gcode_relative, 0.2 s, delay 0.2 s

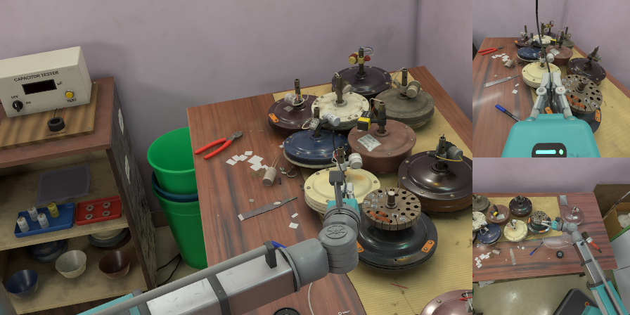R 306 775 980, -43 90 -10, 89 44 16, 1. Camera 820 -99 1811, -55 60 -58, 79 60 -13

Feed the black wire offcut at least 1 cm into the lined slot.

G91 G1 X32.3 Y19.3 Z23.4 A5.7 B5.3 C-4.8 S0.0
